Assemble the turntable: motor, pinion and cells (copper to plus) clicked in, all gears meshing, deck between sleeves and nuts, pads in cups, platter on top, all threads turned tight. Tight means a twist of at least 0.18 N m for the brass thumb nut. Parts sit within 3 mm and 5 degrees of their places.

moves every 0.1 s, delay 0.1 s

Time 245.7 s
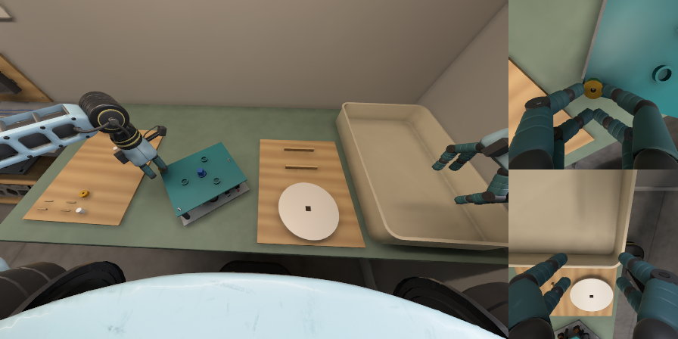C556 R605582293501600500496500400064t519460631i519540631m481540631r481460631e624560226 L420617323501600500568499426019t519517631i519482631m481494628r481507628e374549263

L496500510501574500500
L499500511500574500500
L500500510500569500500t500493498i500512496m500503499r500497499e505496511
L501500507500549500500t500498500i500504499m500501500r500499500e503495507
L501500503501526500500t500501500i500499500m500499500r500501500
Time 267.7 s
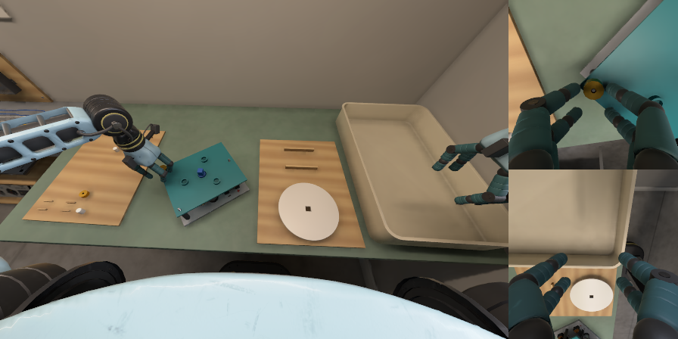C556 R605582292501600500496500400064t519460631i519540631m481540631r481460631e624560226 L422617321500600500599500485031t519524631i519476631m481477631r481524631e374549263

L511500502500425500500
L510500505500425500500
L509500507500426500500e507495514
L506500508500426500500e507494513
L504499510500426500500
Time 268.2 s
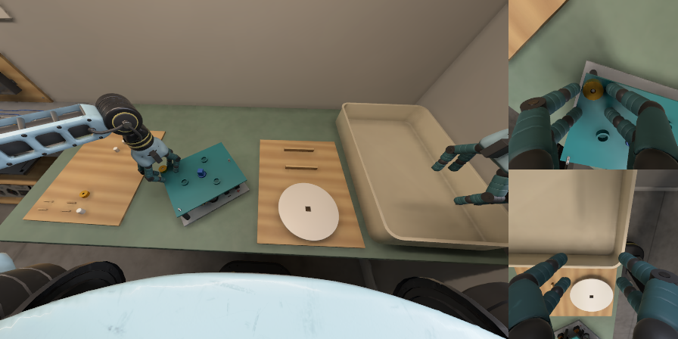C556 R605582292501600500496500400064t519460631i519540631m481540631r481460631e624560226 L427618323500600500557500582031t519524631i519476631m481477631r481523631e376548267

L502499510500426500500
L499499511500426500500
L497500510500426500500
L494500509500426500500e503498505
L492500508500426500500e502498503
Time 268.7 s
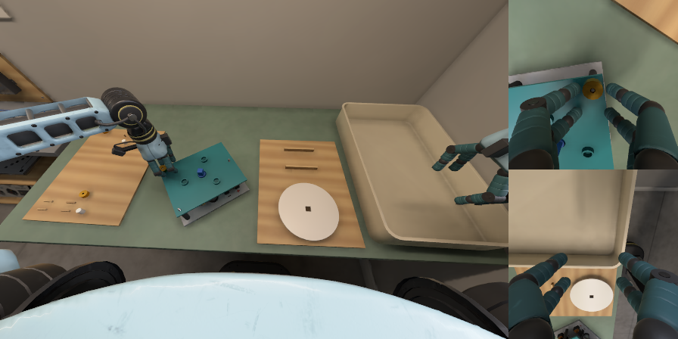C556 R605582292501600500496500400064t519460631i519540631m481540631r481460631e624560226 L427618328500600500452500588031t519524631i519476631m481477631r481523631e378547271

L490499506500426500500e501497501
L489500504500426500500e499499498
L488499501500426500500t500495500i500506500m500505500r500494500e498500496
L488500498500426500500e497502494
L489499497500430501500t500495500i500506500m500506500r500494500e496502493
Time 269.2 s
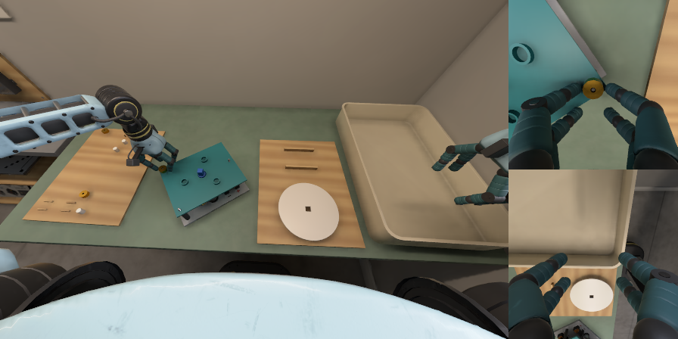C556 R605582292501600500496500400064t519460631i519540631m481540631r481460631e624560226 L423618330500600500400500496026t519521631i519479631m481479631r481521631e378546271

L492500497500450501500t500498499i500503499m500503499r500497499e497503495
Lt500496498i500507497m500507497r500494497e499500498
Lt500492497i500513495m500511496r500489496
Lt500491497i500515494m500512495r500488495
hold
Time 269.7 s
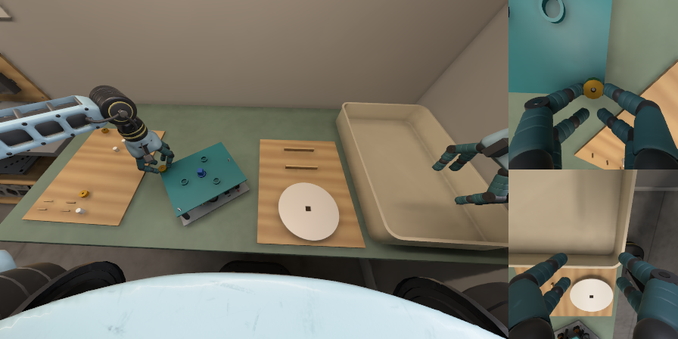C556 R605582292501600500496500400064t519460631i519540631m481540631r481460631e624560226 L420618330500600500417500445020t519518630i519482631m481489628r481511628e377546269

L500499499500504500500t500490497i500515495m500505498r500494498
L503499500500524500500r500497499
L507499502500548499500
L510499501500566499500
L512499499500573500500e503497506
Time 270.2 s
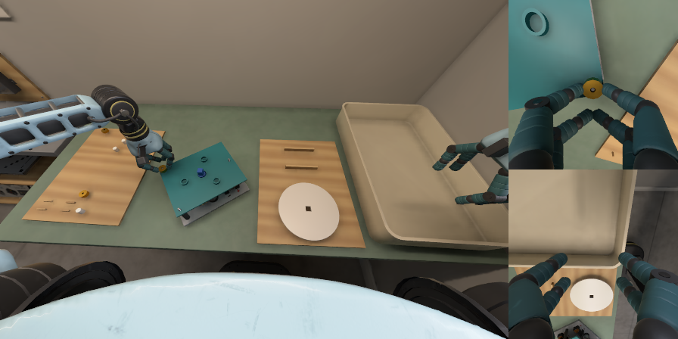C556 R605581292501600500496500400064t519460631i519540631m481540631r481460631e624560226 L422617330500600500403500476019t519517630i519482631m481493627r481507627e377546270

L512499497501574500500e503496505
L511499494501574500500
L509499492500574500500
L507499490500575500500
L505499488500575500500
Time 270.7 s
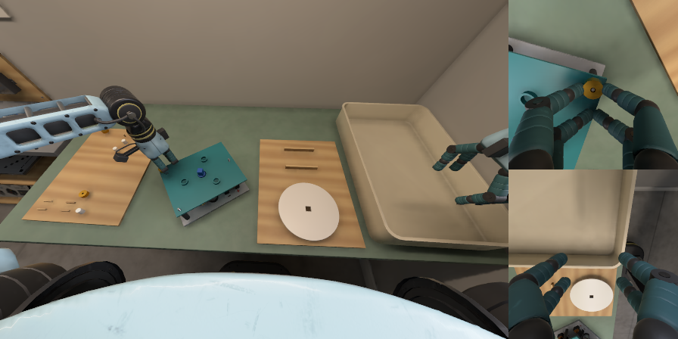C556 R605582292501600500496500400064t519460631i519540631m481540631r481460631e624560226 L426617329500600500435500576019t519517630i519482631m481493627r481507627e378546271

L502499487500575500500e497499494
L499499487500574500500
L497499488500574500500
L494499488500574500500
L492499490500574500500
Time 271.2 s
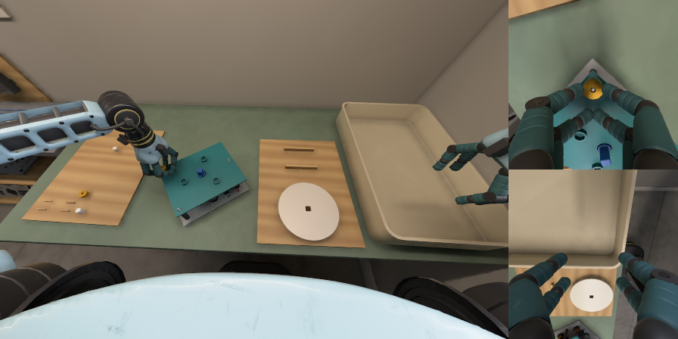C556 R605581292501600500496500400064t519460631i519540631m481540631r481460631e624560226 L427617324500600500539500592019t519517630i519482631m481493627r481507627e377546269

L490499491500574500500
L489499494500574500500e496502491
L488499496500575500500e496501491
L487499499500573500500e497501493
L489499500501563500500e498501494
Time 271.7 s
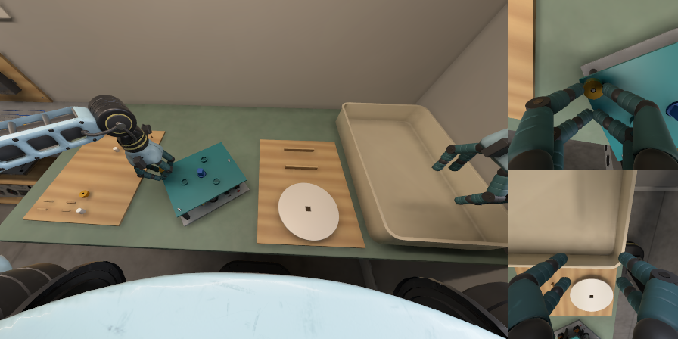C556 R605582292501600500496500400064t519460631i519540631m481540631r481460631e624560226 L423618321500600500600500506019t519517631i519482631m481493627r481507627e374549264

L491499502501552500500
L493499502500544500500
L493499503500541500500
L494499503500541500500
L495499504500541500500
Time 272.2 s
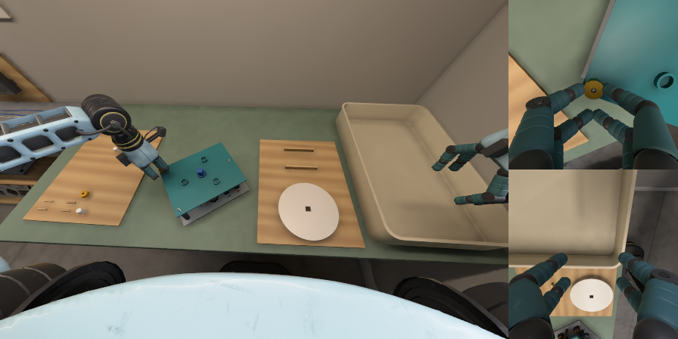C556 R605582292501600500496500400064t519460631i519540631m481540631r481460631e624560226 L420618322500600500577500436019t519518631i519483631m481493627r481507627e374549263

L495499504500541500500
L496500504500538500500
L497500503501527500500
hold
L500500499500497500500
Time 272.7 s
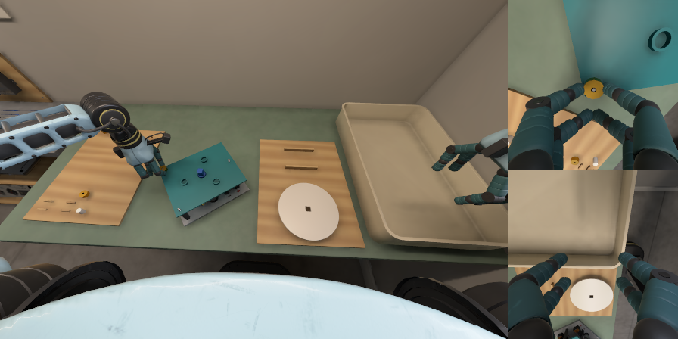C556 R605582292501600500496500400064t519460631i519540631m481540631r481460631e624560226 L418618324500600500535500406020t520518631i519482631m481493627r481507627e374550263

hold
L499500498
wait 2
Lt499488495i501518492m500506497r500494497
L499499499500501500500t499481492i501528486m500516492r500485492
L499499499500504500500t499478490i501532483m500519489r500481489
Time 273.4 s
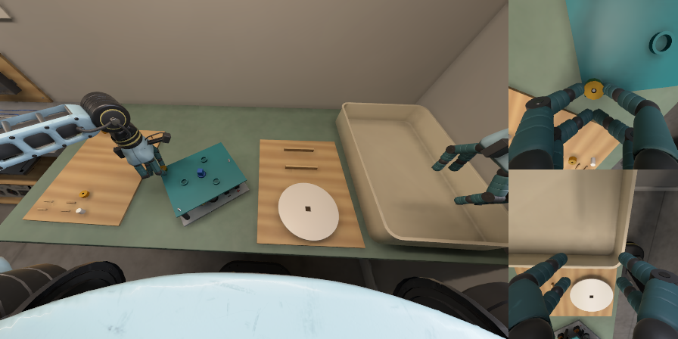C556 R605582292501600500496500400064t519460631i519540631m481540631r481460631e624560226 L418618324500600500539500408020t520518631i519482631m481493627r481506627e374550263

L499499500500508500500i501532483
L498499500500512500500i501532483m500518489
L498499500500513500500i501532482
L498499500500510500500i501532482
L497499499i501531483
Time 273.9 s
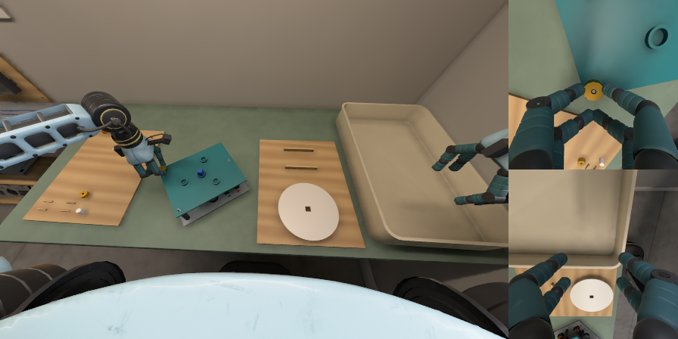C556 R605582292501600500496500400064t519460631i519540631m481540631r481460631e624560226 L419618325500600500528500404018t520517630i519483631m481495626r481505626e374550264

Li502531483
Li502531483
Li502531483
Li502531483
L496499499500504500500i502531483
L496499500500508500500i502531483
L496499500500512500500i502531483
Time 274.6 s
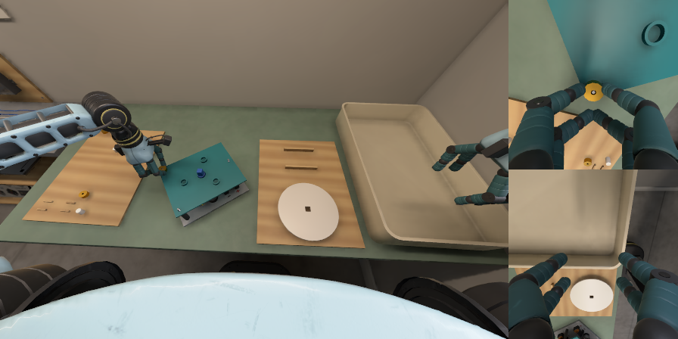C556 R605582292501600500496500400064t519460631i519540631m481540631r481460631e624560226 L419618325499600500523500403017t520517630i519483631m481495626r481505626e374550264

L496499501500513499500i502531483
L496499500500510499500i502531483
Li502531483
L496499499500502500500i502531483
Li502531483
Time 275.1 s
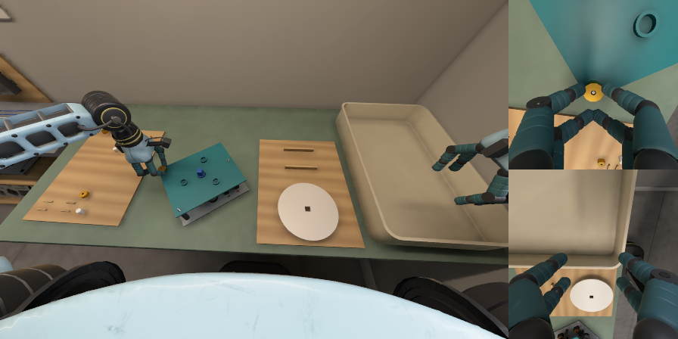C556 R605582292501600500496500400064t519460631i519540631m481540631r481460631e623560226 L418618325500600500508500400017t520517630i519484631m481495626r481505626e374550264

Li503531483
L498500499i503531483
Li503531483
Li503531483
Li503531483
Lt499483492i502527486m500516491r500484491
L496499499t499493498i501512496m500507497r500493497
L495499499t500501500i500499500m500499500r500501500
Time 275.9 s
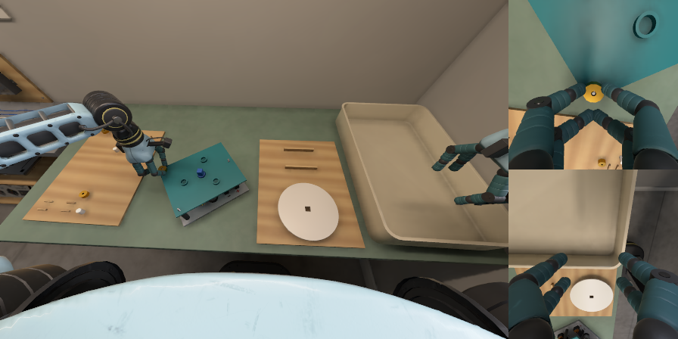C556 R605582292501600500496500400064t519460631i519540631m481540631r481460631e624560226 L419618326500600500508500400017t520517630i519484631m481495626r481505626e374550264

Lt500503500i500497500m500496500r500504500
L496499499t500504500i500496500m500495500r500505500
Lt499505500i500495500m500489502r500511502
Lt499505500i500495500m500488503r500512503
Lt499501500i500497500m500489503r500511503
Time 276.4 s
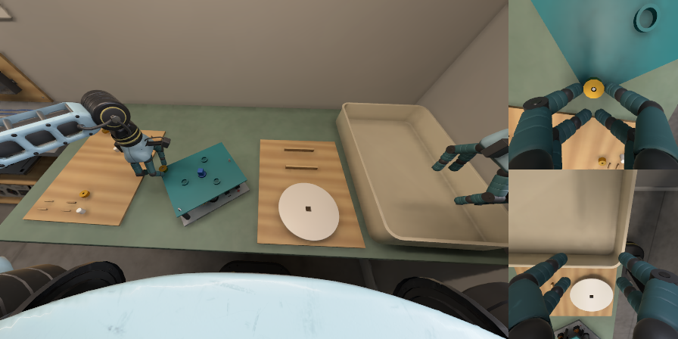C556 R605582292501600500496500400064t519460631i519540631m481540631r481460631e624560226 L418618326500600500508500400027t520522631i519479631m481489627r481511627e375550264

Li500499500m500493502r500507502
Lm500496501
Lm500497501r500502501
L498493499500498500500r500502501
L495486499500494500500t499502501i500499500m500497501r500503501
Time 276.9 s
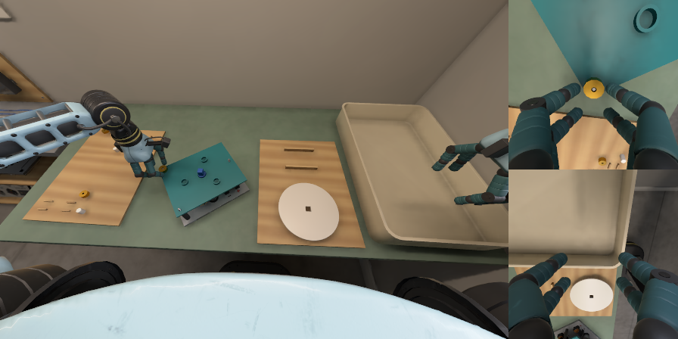C556 R605582292501600500496500400064t519460631i519540631m481540631r481460631e624560226 L418617326500600500508500400031t519523631i519476631m481477631r481522631e374550264

L489478500500485500500r500502500
L482476502500476500500
L480478503500474500500i500499500m500499500
L482484503500476500500
L488491501500484501500
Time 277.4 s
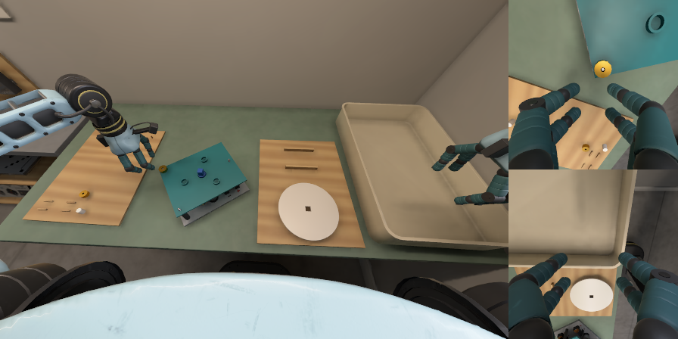C556 R605582292501600500496500400064t519460631i519540631m481540631r481460631e624560226 L412609327500600500534500406034t518525632i519475631m481475631r481525631e373549261

hold
hold
hold
hold
B499505496
B498515488
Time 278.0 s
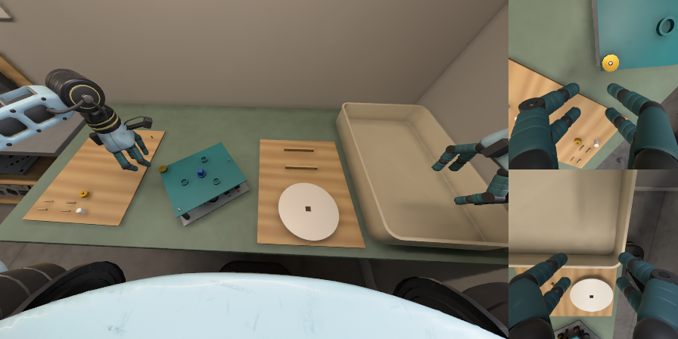C556 R605582292501600500496500400064t519460631i519540631m481540631r481460631e624560226 L410607327499600500544500410034t518525632i519475631m481475631r481525631e373549260

L498500499 B498528478
B497540469
L495502500500500499500 B496550462
L497501499 B496558457
B496562453
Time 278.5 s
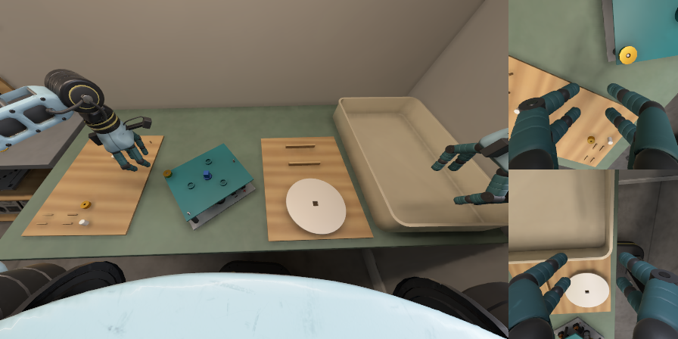C556 R604582292501600500497500400064t519460631i519540631m481540631r481460631e623559226 L409607327499600500544500410034t518525632i519475631m481475631r481525631e372549260

B496564451
B496563451
B496559454
B496553459
B497544466
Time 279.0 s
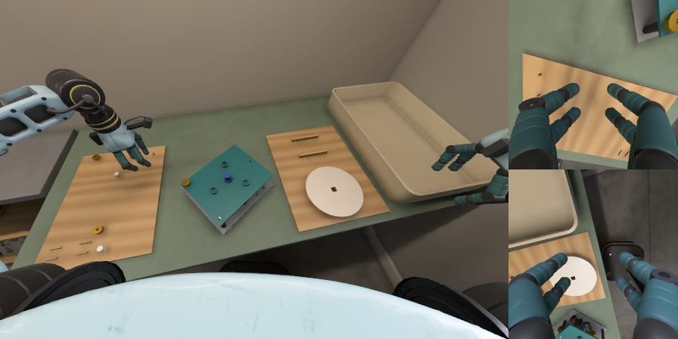C556 R605582293501600500496500400064t519460631i519540631m481540631r481460631e625560226 L410608327500600500543500410034t518525632i519475631m481475631r481525631e374549261

B497534474
B498521483
B499509493
hold
hold
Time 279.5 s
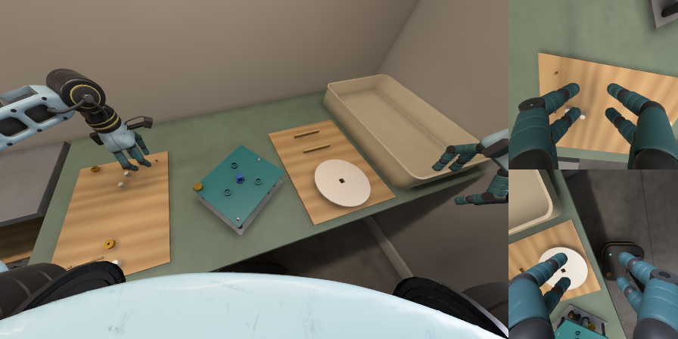C556 R606582292501600500496500400064t519460631i519540631m481540631r481460631e626560226 L411608327500600499543500410034t518525632i519475631m481475631r481525631e375549261

hold
L498500499
hold
hold
hold
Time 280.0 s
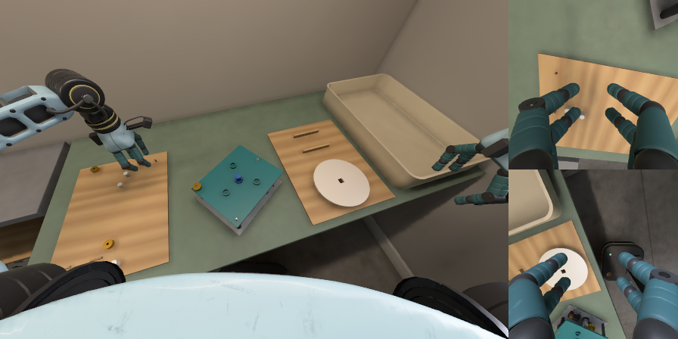C556 R605582292501600500496500400064t519460631i519540631m481540631r481460631e624560226 L410607327500600500543500410034t518525632i519475631m481475631r481525631e373549260

hold
L493501499500491500500
L484504498500481500500
L474507498500467500500
L466509498500457500500
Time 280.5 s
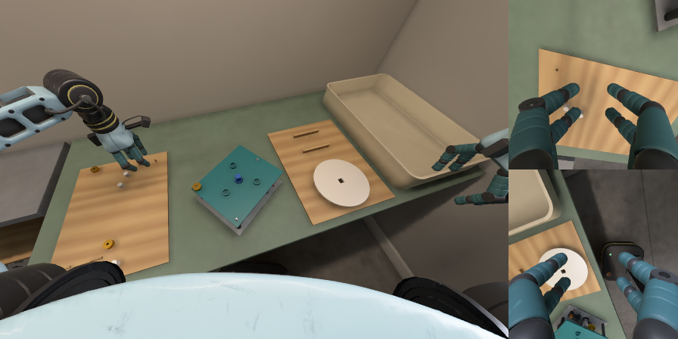C556 R605582292501600500496500400064t519460631i519540631m481540631r481460631e624560226 L408608327500600499551500414034t518525632i519475631m481475631r481525631e373550259

L461511499500449500500
L459511501500444501500
L458512502500442501500
L458512504501442501500
L458514505501442501500
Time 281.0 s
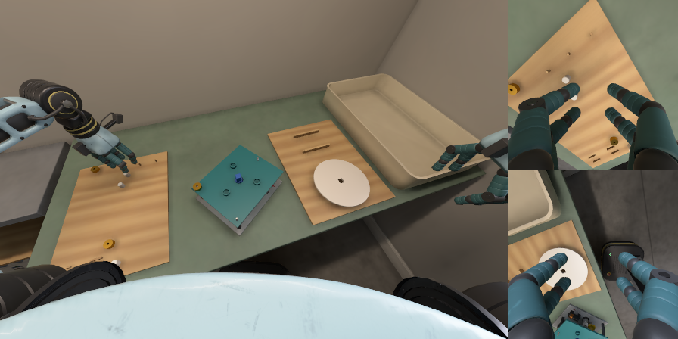C556 R605582292501600500496500400064t519460631i519540631m481540631r481460631e624560226 L392613327500600499596499472034t518525632i519475631m481475631r481525631e371552254

L458514506500442501500
L458514508500442501500
L458514510500442501500
L457514512501442502500e504497514
Re501497499 L457515512500443502500e505496519
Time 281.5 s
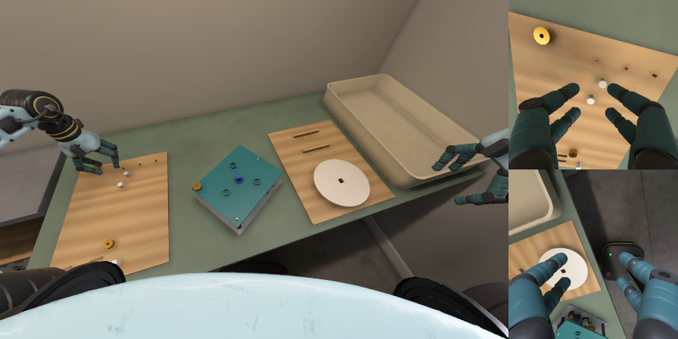C556 R605582292501600500496500400064t519460631i519540631m481540631r481460631e624560226 L374619331501600499583500556034t518525632i519475631m481475631r481525631e372553255

L458515512501446501500
L461515512501452501500
L469514509501462501500
L478512507500474501500
L488508504500485501500
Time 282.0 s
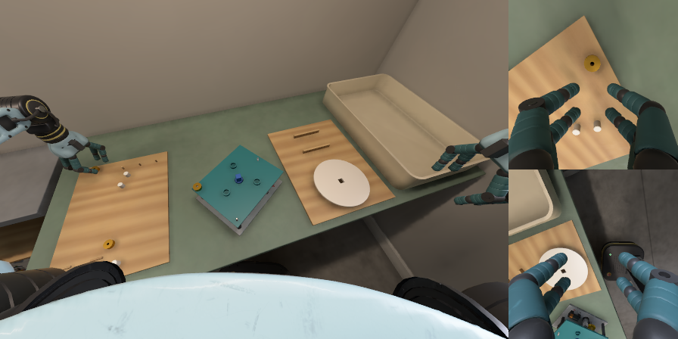C556 R605582292501600500496500400064t519460631i519540631m481540631r481460631e624559226 L356626336501600499521501598034t518525632i519475631m481475631r481525631e374553264

hold
hold
hold
L499503500501498501500
L497508501502496501500
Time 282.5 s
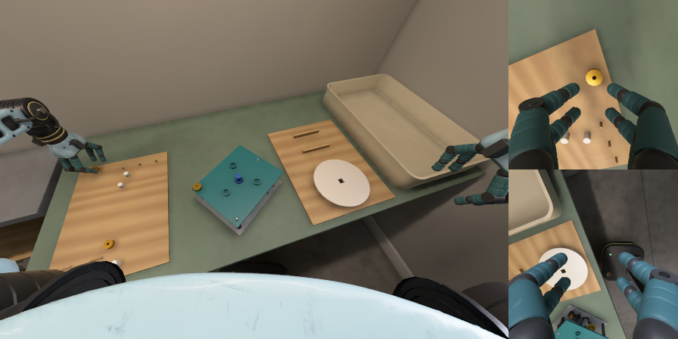C556 R605582292501600500496500400064t519460631i519540631m481540631r481460631e624559226 L353628337500600499508501600034t518525632i519475631m481475631r481525631e376554267

L497514501
L498517500501498500500t500498500i500501500m500501500r500499500
L499516500t500495499i500506499m500507499r500494499
L500512499t500494500i500505500m500505500r500496500
Lt500494500i500507500m500505500r500491500
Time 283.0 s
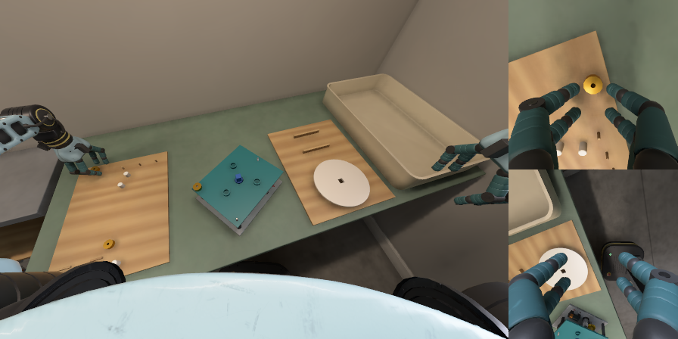C556 R605582292501600500496500400064t519460631i519540631m481540631r481460631e624559226 L352634338500600500504500600031t518523631i519476631m481476631r481523631e376555268

L501502499t500495500i500504500m500505500r500496500
Lt500495500i500505500m500505500r500496500
Lt500499499i500501500m500502500r500499500
L500500499t500495498i500507498m500505498r500494498
Lt500491497i500514495m500510496r500489496
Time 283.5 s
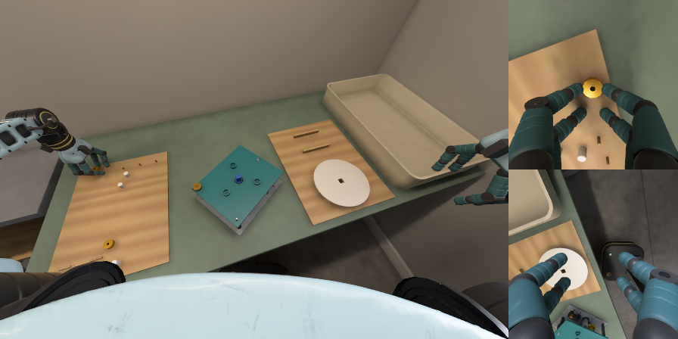C556 R605582292501600500496500400064t519460631i519540631m481540631r481460631e624559226 L352635338499600501504499600021t518518632i519480632m481484631r481517631e376556269

Lt500489496i500518493m500514494r500485494
L501498499r500489495
L504492500500498500500t500489496i500518493r500493497
L510485500500497500500m500505498r500495498
L525481502500492500500
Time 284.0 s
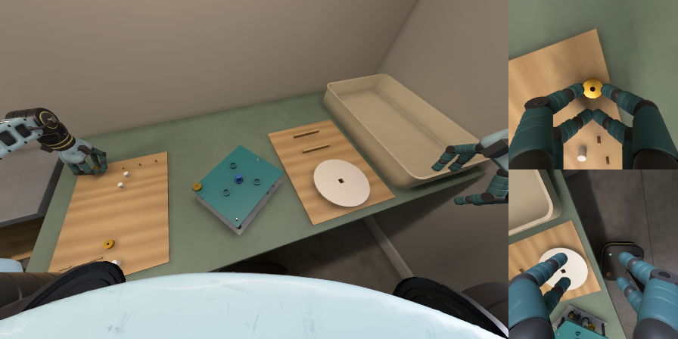C556 R605582292501600500496500400064t519460631i519540631m481540631r481460631e624559226 L353635338499600501504499600019t518516631i519482631m481493627r481506627e376555268

L541480504500487500500
L558480506500481500500
Re500500502 L569481508500477500500e500491500
L575481509500475499500e504489507
L577481509500475499500
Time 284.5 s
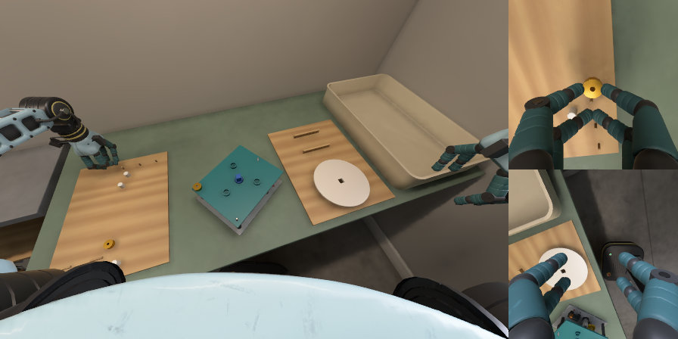C556 R605582292501600500496500400064t519460631i519540631m481540631r481460631e624559226 L371627340499600501483499599019t518516631i519482631m481493627r481506627e375553265

L577482508500474499500
L577482508500474499500
L577483508500474499500
L577484508500475499500
L577485508500475499500e525487535
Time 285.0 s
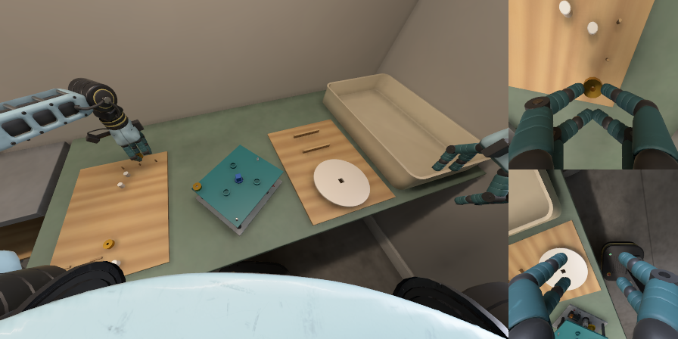C556 R605582292501600500496500400064t519460631i519540631m481540631r481460631e624559226 L403619344498600501447498585019t518516631i519482631m481493627r481506627e379548273

L577485508500474499500
L576485508500474499500
L576485507500474498500
L576486507500474498500
L575487506500474499500
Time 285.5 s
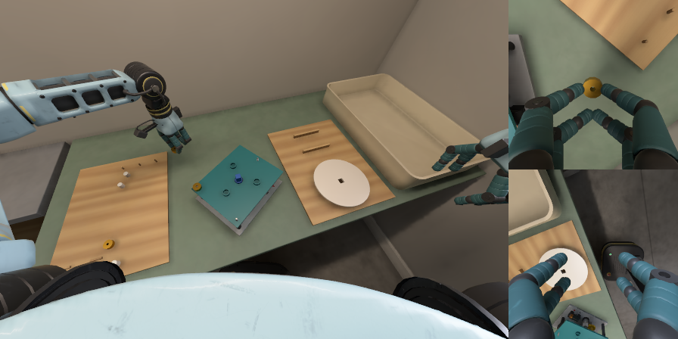C556 R605582292501600500496500400064t519460631i519540631m481540631r481460631e624559226 L436613348498600501419498559019t518516631i519482631m481493627r481506627e391543288

L575487506500474499500e550491532
L574488506501475499500e553490528
L571489506501476499500
L565492505501478499500
L551496503501482499500
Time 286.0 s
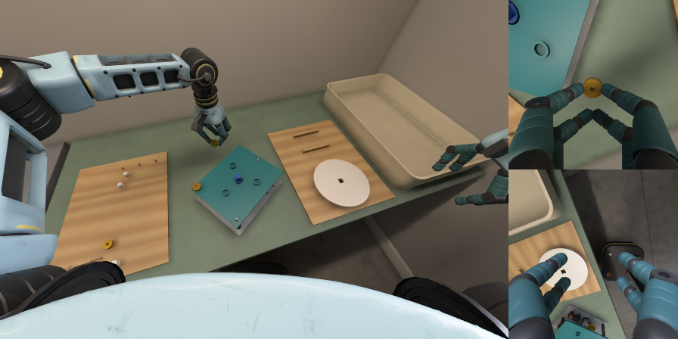C556 R605582292501600500496500400064t519460631i519540631m481540631r481460631e624559226 L468608351499600500403499525019t518516631i519482631m481493627r481506627e412539301

L536499502501487499500
L519501501
L508501500500497499500
hold
hold
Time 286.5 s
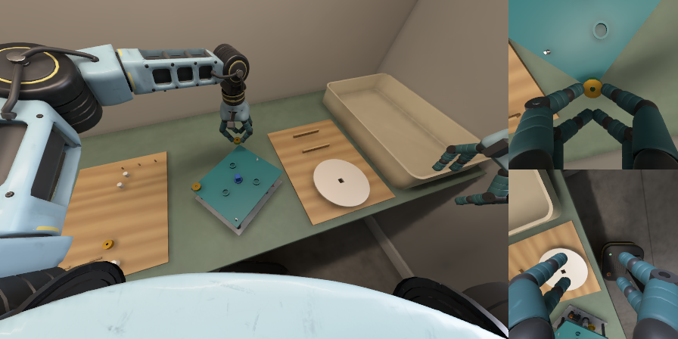C556 R605582292501600500496500400064t519460631i519540631m481540631r481460631e624559226 L483607352499600501400499507019t518516631i519482631m481493627r481506627e424539304

hold
hold
hold
L497499499
hold
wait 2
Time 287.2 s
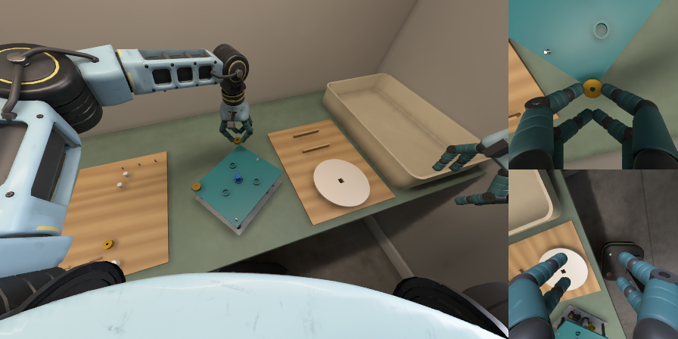C556 R605582292501600500496500400064t519460631i519540631m481540631r481460631e624559226 L483607352499600500400499507019t518516631i519482631m481493627r481506627e424539304

hold
B498496505
B493486519
B488472537
B484463550
B483461551
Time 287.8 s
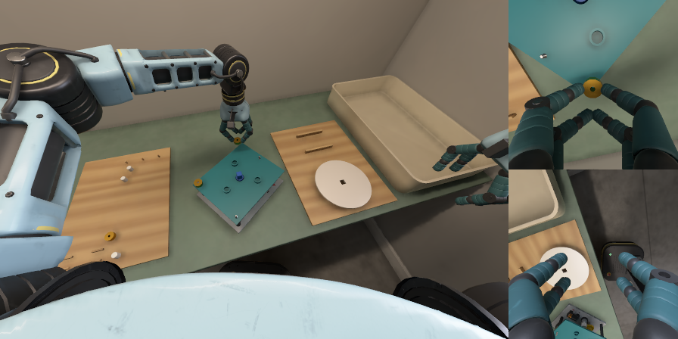C556 R606581292501600500496500400064t519460631i519540631m481540631r481460631e626560224 L484607351500600500400500507019t518516631i519482631m481493627r481506627e426539303

B485468542
B491481526
hold
hold
hold
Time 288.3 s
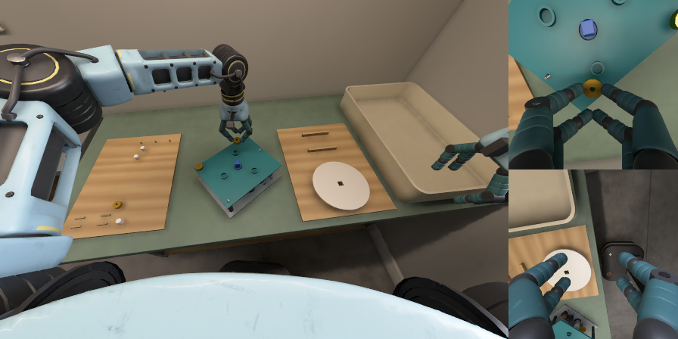C556 R604582293500600500496500400064t519460631i519540631m481540631r481460631e622559227 L482607353499600501400499507019t518516631i519482631m481493627r481506627e422540305

hold
hold
hold
hold
hold
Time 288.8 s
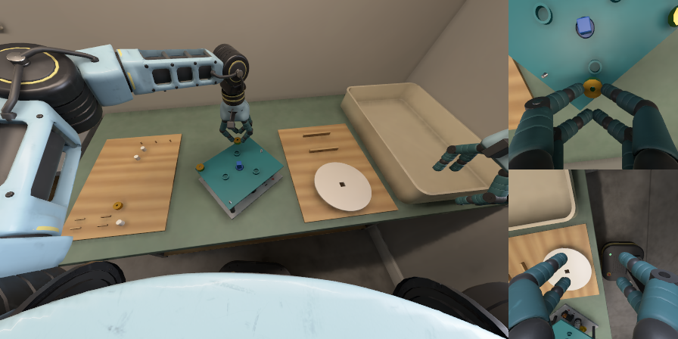C556 R605582292501600500496500400064t519460631i519540631m481540631r481460631e623560226 L483607352499600501400499507019t518516631i519482631m481493627r481506627e424539305

hold
hold
hold
hold
L510502500500496500500
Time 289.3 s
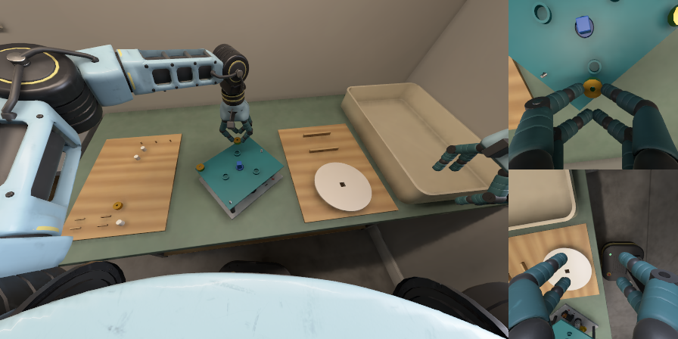C556 R605582292501600500496500400064t519460631i519540631m481540631r481460631e624559226 L483607352499600500400499507019t518516631i519482631m481493627r481506627e424539304

L522504502500492500500
L536507503500487500500
L544510504500485500500
L540511503501486499500
L531511502501489499500
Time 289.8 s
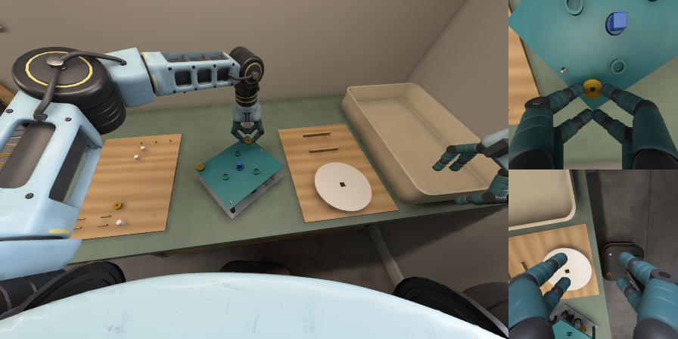C556 R605582292501600500496500400064t519460631i519540631m481540631r481460631e624559226 L494609353499600500400499494019t518516631i519482631m481493627r481506627e435541306

L517507501
hold
hold
hold
hold
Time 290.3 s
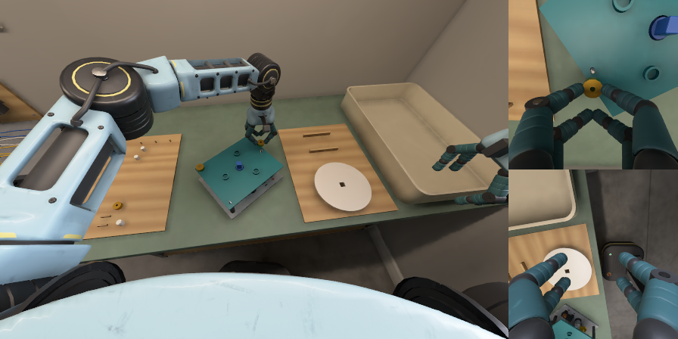C556 R605582292501600500496500400064t519460631i519540631m481540631r481460631e624559226 L502612354500600500401500484019t518516631i519482631m481493627r481506627e443544306

L499499498
L499500496
L499500494
L499500493
L500500492
L500501492
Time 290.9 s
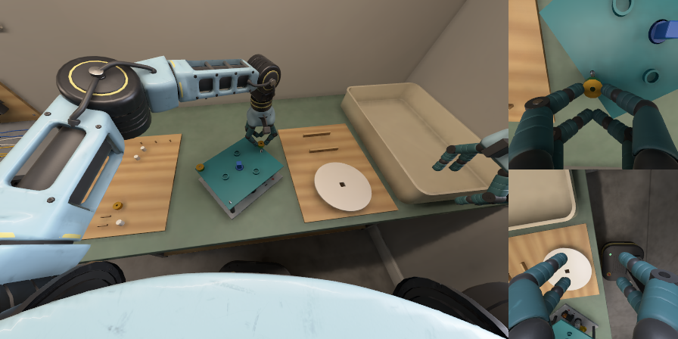C556 R605582292501600500496500400064t519460631i519540631m481540631r481460631e624559226 L502613353500600500401500484019t518516631i519482631m481493627r481506627e442544306

L500501492t500490497i500519492
L500502493
L499503496
L499505498
L499506499
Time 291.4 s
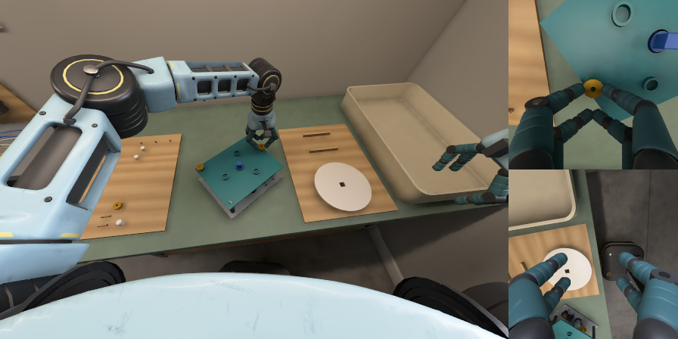C556 R605582292501600500496500400064t519460631i519540631m481540631r481460631e624559226 L503614350500600501401500485019t518517631i519482630m481493627r481506627e441544307

L499507499
L499506499
hold
hold
hold
